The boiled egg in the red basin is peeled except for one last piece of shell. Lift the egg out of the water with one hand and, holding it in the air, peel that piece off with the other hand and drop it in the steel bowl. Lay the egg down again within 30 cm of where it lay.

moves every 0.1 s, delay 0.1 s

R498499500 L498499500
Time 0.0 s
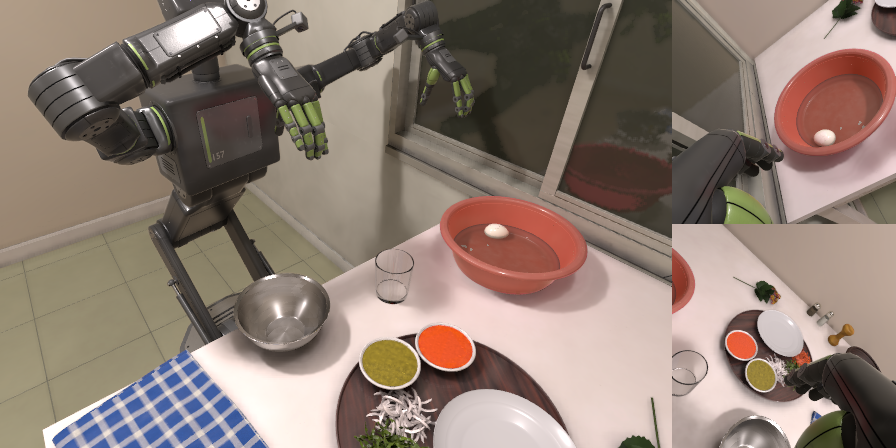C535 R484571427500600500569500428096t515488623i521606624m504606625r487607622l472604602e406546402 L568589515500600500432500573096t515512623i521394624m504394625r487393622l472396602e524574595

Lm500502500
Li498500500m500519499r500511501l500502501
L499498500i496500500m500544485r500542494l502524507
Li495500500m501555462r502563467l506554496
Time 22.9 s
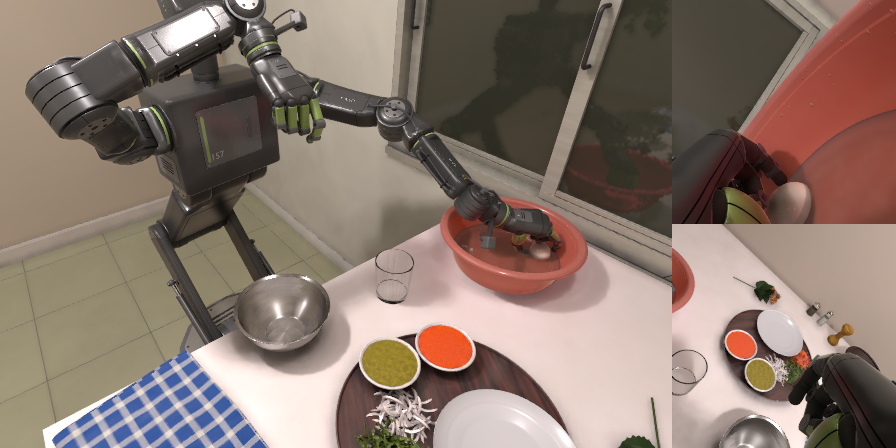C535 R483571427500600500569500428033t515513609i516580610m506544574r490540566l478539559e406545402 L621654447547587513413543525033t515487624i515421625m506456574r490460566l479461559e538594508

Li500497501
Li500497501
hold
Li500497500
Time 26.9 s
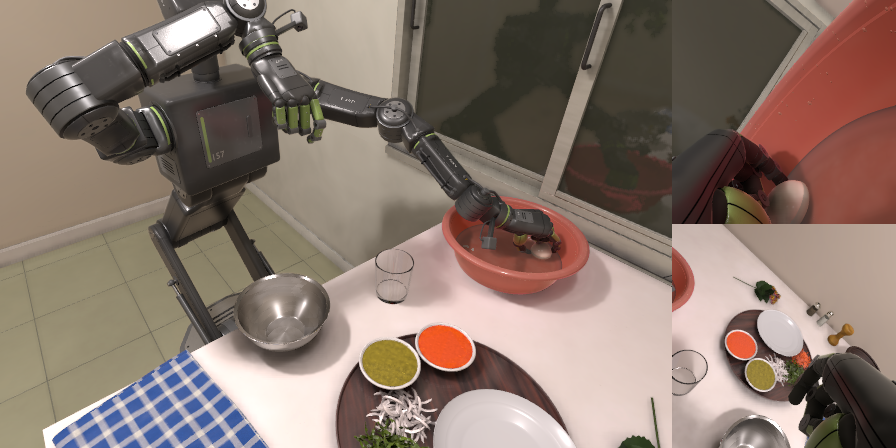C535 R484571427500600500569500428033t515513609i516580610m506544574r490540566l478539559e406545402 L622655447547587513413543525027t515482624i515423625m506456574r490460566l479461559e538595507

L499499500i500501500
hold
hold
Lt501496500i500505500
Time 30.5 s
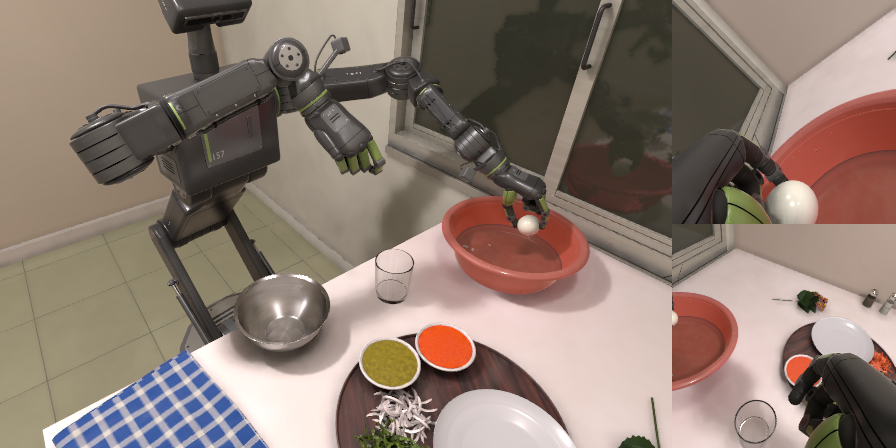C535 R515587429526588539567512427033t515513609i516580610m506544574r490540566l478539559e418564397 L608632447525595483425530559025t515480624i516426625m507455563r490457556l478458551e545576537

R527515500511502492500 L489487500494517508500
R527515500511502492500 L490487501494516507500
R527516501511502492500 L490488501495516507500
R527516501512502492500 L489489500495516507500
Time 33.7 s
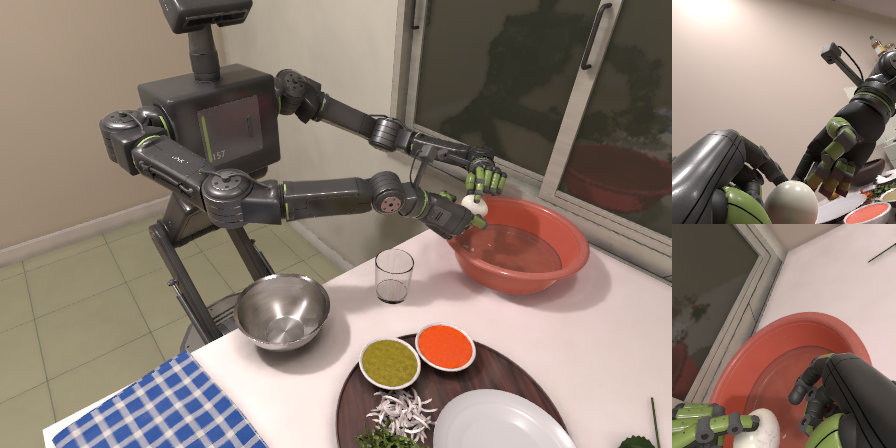C535 R571619445557534575569530434033t515513609i516580610m506544574r490540566l478539559e450598419 L578622453468548418499586551025t515480624i516426625m507455563r490457556l478458551e537623549

R498498500
Lt502484497i501515497
R499499502t500501500i500499500
R501500504500499500500t500505500i500496499m500500499r500500499l500500499
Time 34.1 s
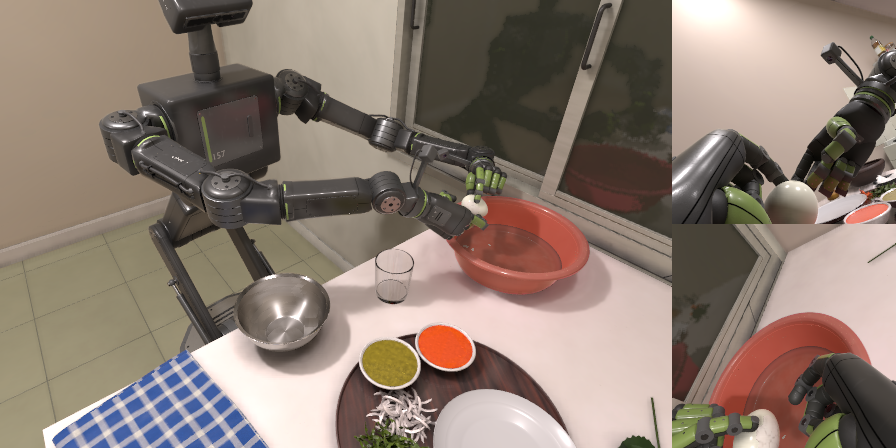C535 R571619445557534575569530434033t515513609i516580610m506544574r490540566l478539559e450598419 L578622453468548418499586551025t515480624i515426625m507455563r490457556l478458551e537623549

R503502506t500501500i500499500m501500500r500500501l501500500
R506504508500499501500t500504500i500496499m500500499r500500499l501500499
R506504509500499501500t500506499i501494498m500500497r500500497l501500497e510498516
R504503508t500508499i501492498e509498513
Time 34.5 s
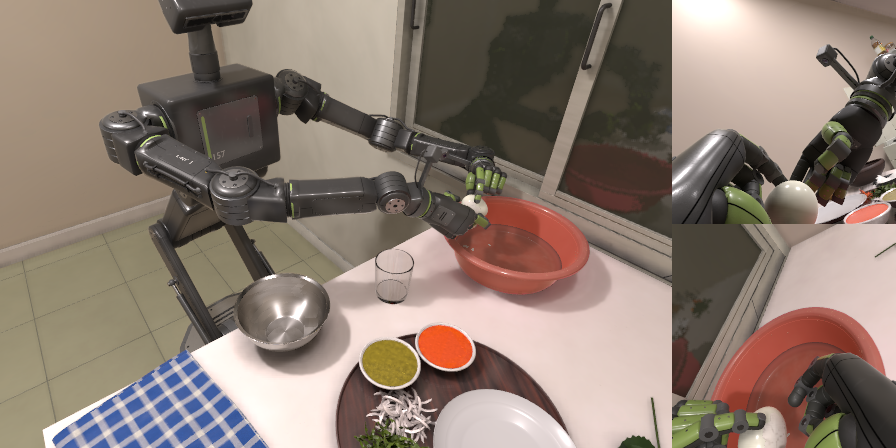C535 R574621448555535576570531435028t515517609i516576610m506544573r490540565l479539559e452599423 L578622453468548418499586551025t516480624i515426625m507455563r490457556l478458551e537623549

R502500506t501508496i501492496m500500497r500500497e507500510
R500500505t501496497i500505499m500500503r500500502l500500502e505500507
R499500502i499507500r500500502
Rt500494500l500500503
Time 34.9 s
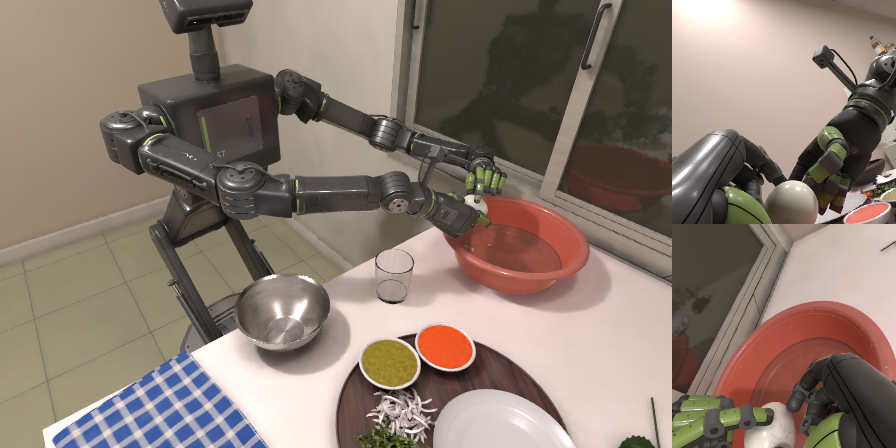C535 R576622450555535576570531435024t516519606i517574607m506543573r490540564l479539558e455598427 L578622453468548418499586551025t516480624i515426625m507455563r490457556l478458551e537623549

Rr500500502
hold
hold
R499499502499498498500
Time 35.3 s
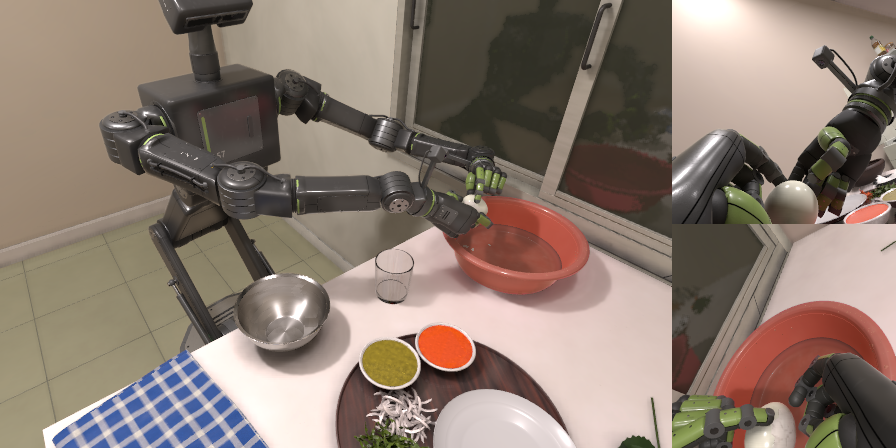C535 R576622450555535576570530435027t516518606i516576607m506544574r490540566l479539560e455598427 L578622453468548418499586551025t516480624i515426625m507455563r490457556l478458551e537623549

R499500502499497497500
hold
hold
hold
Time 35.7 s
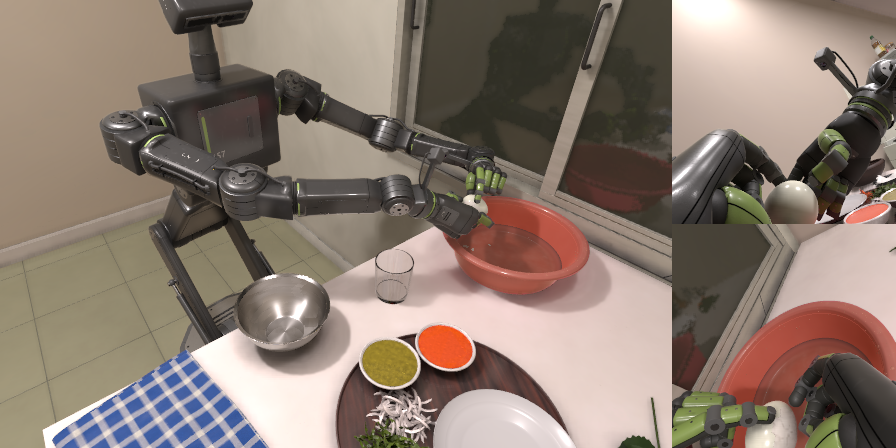C535 R576623450554534577572528437027t516518606i516576607m506544574r490540566l479539560e455599428 L578622453468548418499586551025t516480624i515426625m507455563r490457556l478458551e537623549

Rt500505500i500495500
hold
R498498501i501495500
Rt501502500i501495500 Lt500484497
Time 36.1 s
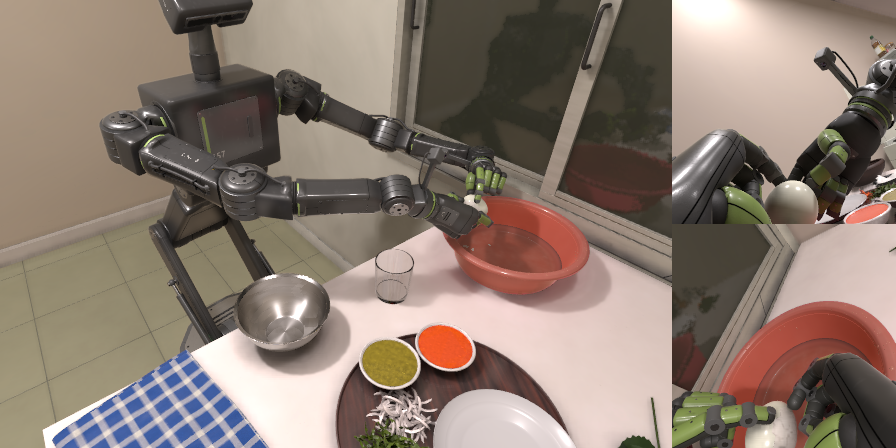C535 R576623450554534577572528437020t516522606i517571607m506544574r490540566l479539560e455599428 L578622453468548418499586551025t516480624i515426625m507455563r490457556l478458551e537623549

Ri501495500
Rt500497500i499500500
Rt500499499i500498499m500500499r500500499l500500499
Rt500501499i501497498m500500497r500500498l500500498
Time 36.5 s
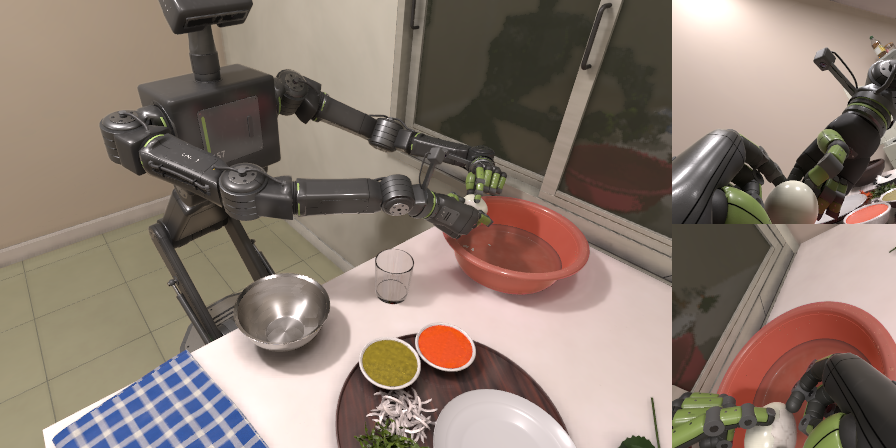C535 R576623450554534577572528437020t517521606i517570608m506544574r490540566l479539560e455599428 L578622453468548418499586551025t515480624i515426625m507455563r490457556l478458551e537623549

Rt500503500i501495499r500500497l500500497
Rt500503500m500500497r500500497
Rt500504499i500494499m500500497r500500497l500500498
Ri501494498m500500497l501501498
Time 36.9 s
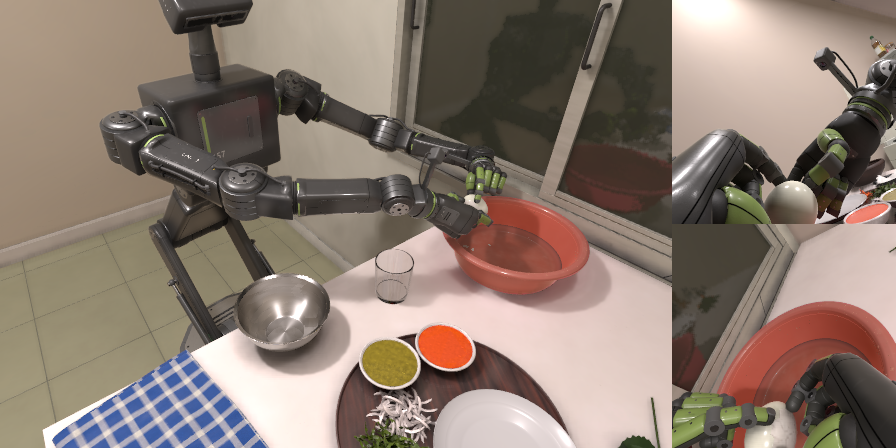C535 R576623450554534577572528437020t517522607i517570608m506544571r490540563l479539557e455599428 L578622453468548418499586551025t515480624i515426625m507455563r490457556l478458551e537623549

Rt500505498i501493497m500500497r500501497l501501498
Ri501492497m500500497l500501498
Rt501506498m500500497r500501498l500500498
Ri502491497m500500497r499501498l500500498
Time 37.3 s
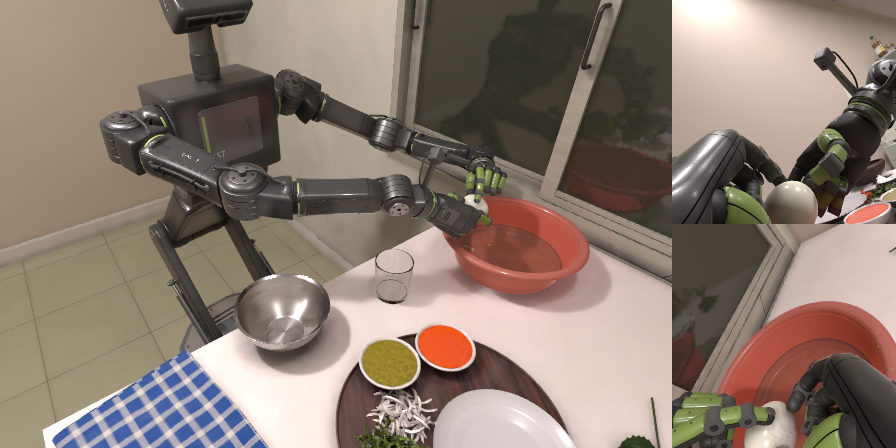C535 R576623450554534577572528437019t516523606i517570608m506544567r491541560l479540554e455599428 L578622453468548418499586551025t515480624i515426625m507455563r490457556l478458551e537623549

hold
Rm500501498r500501498l500501498
Rt500504499i500497500r500501498
Rt500502500i499500502
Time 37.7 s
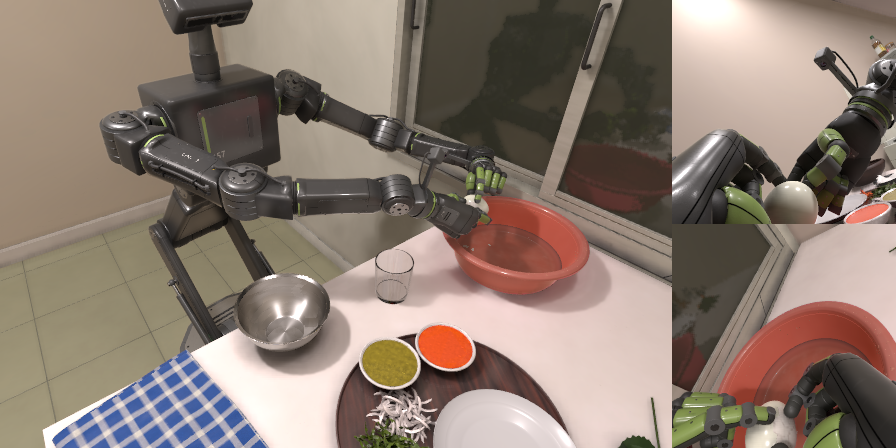C535 R576623450554534577572528437012t517526605i519562605m506544564r490542557l478541552e455599428 L578622453468548418499586551025t515480624i515426625m507455563r490457556l478458551e537623549

Rm500500501r500501500
Ri500500501l500500501
Rt501503500i500498501m500500502r500500501
Rt501503499r500499502l500500502
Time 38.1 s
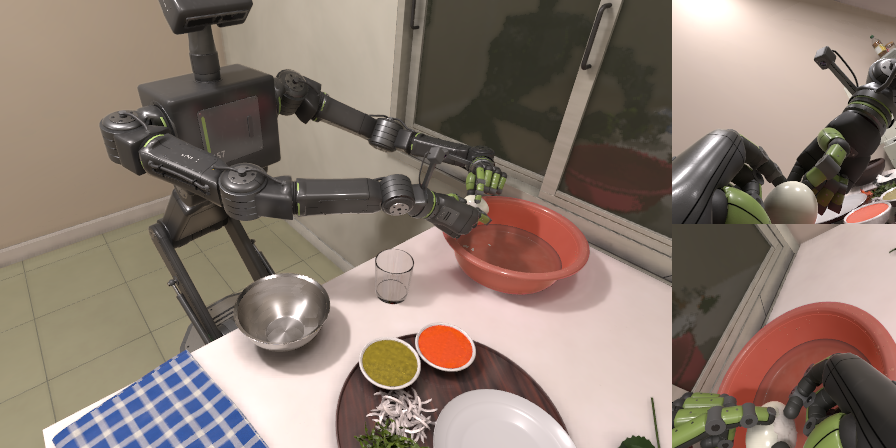C535 R576622450554534577572528437011t516527606i518562606m506545564r490543557l478541552e455599428 L578622453468548418499586551025t515480624i514426625m507455563r490457556l478458551e537623549

Rt501503499i500497500m500500502l501499502
Rt501504499i500496500
Rt501505498i500496499l501500500
Rt501503499i500497500
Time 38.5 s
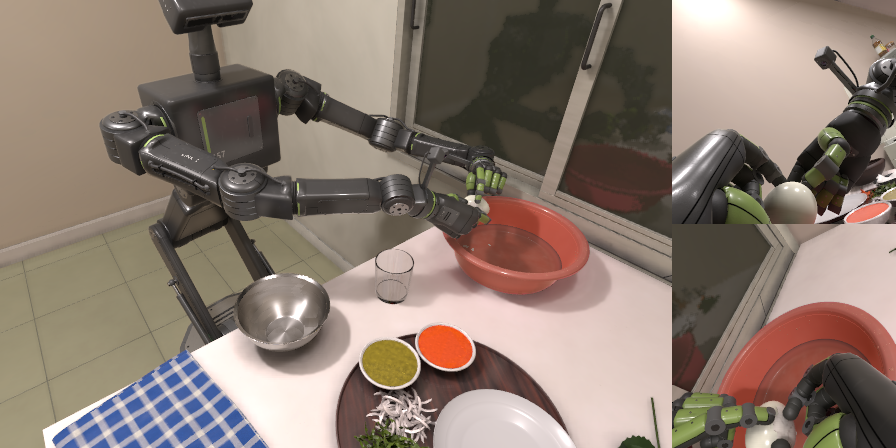C535 R576622450554534577572528437008t517530607i518561607m506545566r490541559l479540554e455599428 L578622453468548418499586551025t514481624i514427625m507455563r490457556l478458551e537623549

Rt501498499i500503500m500500502r500500502l500500502
Rt500493500i499510501m500499507l501498503
Rt500491501i498512501m500499507r500499506l500499505
Rt500491502i498512501l500499504
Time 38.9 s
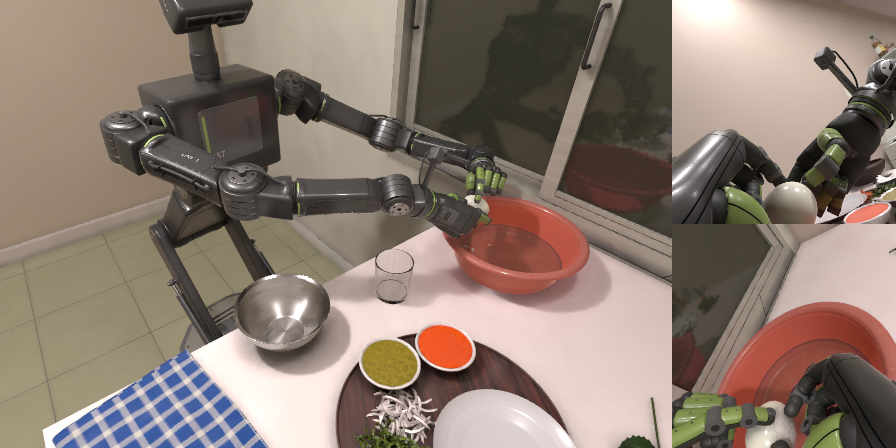C535 R576622450554534577572528437017t517524607i517569607m506543572r490541562l479539557e455599428 L578622453468548418499586551025t514480624i515427625m507455563r490457556l478458551e537623549

Rt500496500i499508501m500500502r500499503
R497499500i500502500r500500502
Ri500499500l500500501
R497498499i500498500
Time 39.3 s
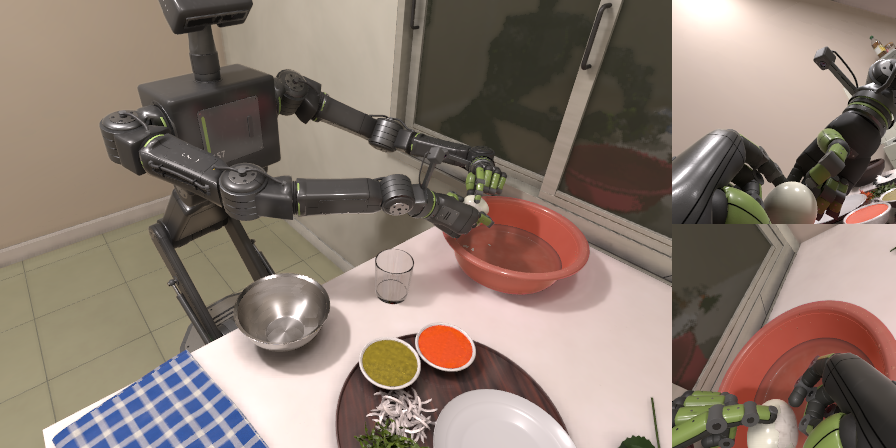C535 R576623451554534577572528437024t517520607i516576608m506543574r490540566l479539559e455599428 L578622453468548418499586551025t514480624i515426625m507455563r490457556l478458551e537623549

R496497498i500498500
R496496498i500499500 L499498500500501500500
R496497499 L498498500500503502500
R496498500501499500500 L498498500500506503500e501500482
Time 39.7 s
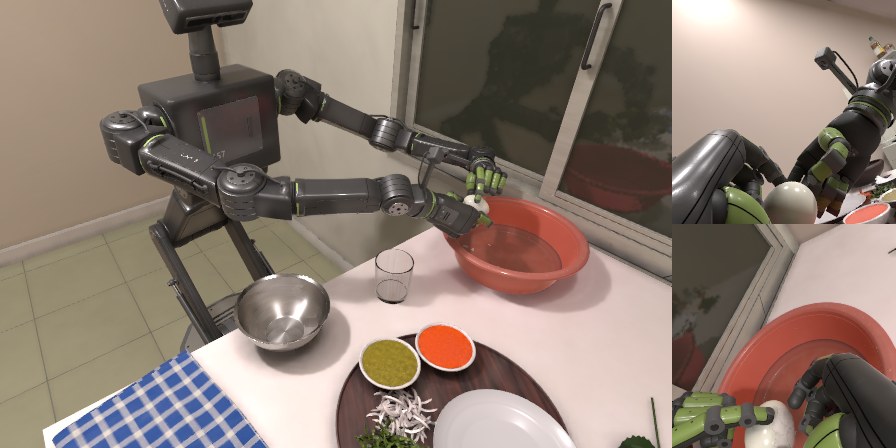C535 R576622450554534577572528437023t517520607i516574608m506543574r490540566l478539560e455599427 L578622453466548419499586551025t514480624i515426625m507455563r490457556l478458551e537623549

R496499501 L498499500500507504500
R496500502 L498499499500507504500
R497499502500499499500 L498498500500506503500e501496478
L497498500500504502500
